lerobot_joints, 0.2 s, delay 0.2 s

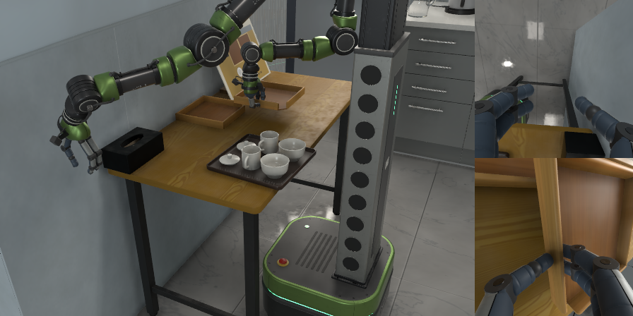R joints -34 -6 97 4 -88 123, 368 -94 85, 2 -57 -82, 2 -82 57, 3, tips 0 -9 144, 12 11 147, -12 10 148. L joints 53 44 39 35 -65 116, 520 714 171, -2 -4 -100, 100 -1 -2, 52, tips 0 36 145, 12 -33 146, -12 -33 146. Torso joints 725. Base. Camera -438 1542 826, 43 -77 -48, -88 -47 -3
{"right_j1.pos": -34.3, "right_j2.pos": -5.7, "right_j3.pos": 96.9, "right_j4.pos": 4.4, "right_j5.pos": -87.9, "right_j6.pos": 123.0, "right_grip.pos": 2, "right_thumb_x.pos": 0.0, "right_thumb_y.pos": -9.1, "right_thumb_z.pos": 143.6, "right_index_x.pos": 11.5, "right_index_y.pos": 10.8, "right_index_z.pos": 147.0, "right_middle_x.pos": -11.5, "right_middle_y.pos": 10.3, "right_middle_z.pos": 147.6, "left_j1.pos": 53.4, "left_j2.pos": 44.2, "left_j3.pos": 39.3, "left_j4.pos": 35.5, "left_j5.pos": -64.6, "left_j6.pos": 116.5, "left_grip.pos": 41, "left_thumb_x.pos": 0.0, "left_thumb_y.pos": 35.7, "left_thumb_z.pos": 144.9, "left_index_x.pos": 11.5, "left_index_y.pos": -33.4, "left_index_z.pos": 146.1, "left_middle_x.pos": -11.5, "left_middle_y.pos": -33.4, "left_middle_z.pos": 146.1, "t1.pos": 724.6, "forward.pos": 0.0, "left.pos": 0.0, "turn_left.pos": 0.0}

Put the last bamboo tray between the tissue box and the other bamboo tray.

{"right_j1.pos": -44.5, "right_j2.pos": -2.2, "right_j3.pos": 93.7, "right_j4.pos": 4.8, "right_j5.pos": -89.4, "right_j6.pos": 113.4, "right_grip.pos": 0, "right_thumb_x.pos": 0.0, "right_thumb_y.pos": 10.1, "right_thumb_z.pos": 134.4, "right_index_x.pos": 11.5, "right_index_y.pos": -13.1, "right_index_z.pos": 134.0, "right_middle_x.pos": -11.5, "right_middle_y.pos": -14.8, "right_middle_z.pos": 134.1, "left_j1.pos": 53.4, "left_j2.pos": 44.1, "left_j3.pos": 39.3, "left_j4.pos": 35.5, "left_j5.pos": -64.6, "left_j6.pos": 116.5, "left_grip.pos": 41, "left_thumb_x.pos": 0.0, "left_thumb_y.pos": 36.0, "left_thumb_z.pos": 144.9, "left_index_x.pos": 11.5, "left_index_y.pos": -33.5, "left_index_z.pos": 146.1, "left_middle_x.pos": -11.5, "left_middle_y.pos": -33.3, "left_middle_z.pos": 146.1, "t1.pos": 724.7, "forward.pos": 0.0, "left.pos": 0.0, "turn_left.pos": 0.0}
